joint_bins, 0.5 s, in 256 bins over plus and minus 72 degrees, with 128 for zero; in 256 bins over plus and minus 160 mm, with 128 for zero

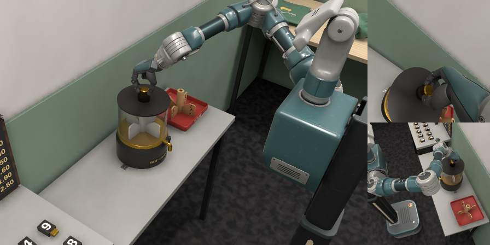R joints 115 27 -115 101 -107 61 -101, 589 -9 294, -2 0 -100, 100 5 -2, 24, tips 15 28 124, 24 66 126, 7 68 126, -10 40 62, -21 39 56. Torso joints 713. Base. Camera -39 868 1054, 36 -68 -64, -84 -53 10

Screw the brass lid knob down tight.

121 95 129 87 158 188 211 24 129 134 126 127 126 127 127 126 127 128 128 126 127 129 126 128 128 128 128
